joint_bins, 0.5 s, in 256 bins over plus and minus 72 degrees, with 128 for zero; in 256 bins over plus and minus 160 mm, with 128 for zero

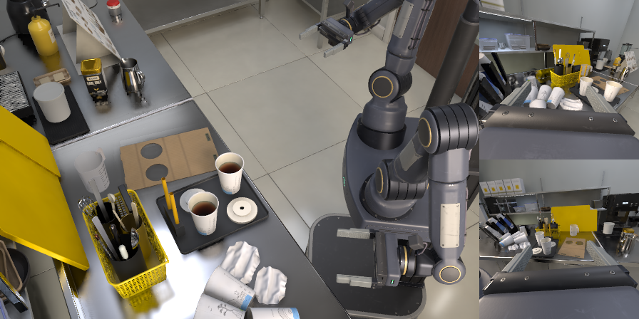R joints 32 -9 -30 132 65 88 38, 310 -283 1116, 72 69 -7, 69 -72 3, 110. L joints 99 2 -6 130 78 98 25, 220 467 1073, 100 -1 -7, -2 -100 -3, 110. Torso joints 497. Base. Camera 362 1021 2009, 10 -65 -75, -99 -14 -2

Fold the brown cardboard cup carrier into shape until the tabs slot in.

128 128 128 128 128 128 128 255 128 128 128 128 128 128 128 255 128 172 60 156
